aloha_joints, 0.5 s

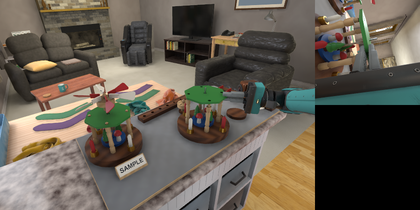R joints 68 -6 121 87 97 -26, 445 -353 1037, 87 50 0, 0 0 100, 7. Camera 177 256 1350, 64 -60 -48, -70 -71 -5
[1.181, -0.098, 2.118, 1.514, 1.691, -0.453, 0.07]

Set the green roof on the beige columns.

[1.180, -0.098, 2.130, 1.516, 1.682, -0.463, 0.00]
